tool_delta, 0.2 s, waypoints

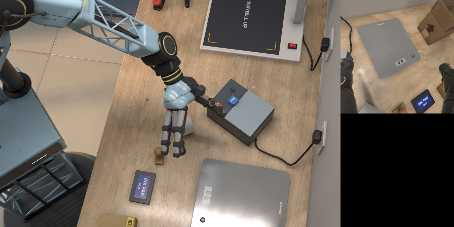R -25 1307 535, 39 69 -60, -66 -25 -71, 152, tips 0 -93 176, 30 125 157, 0 90 178, -30 125 157. Camera 1582, -8 91 41, 100 9 0

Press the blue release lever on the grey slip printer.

R453412478505503505500t500500500i500500500r500500500
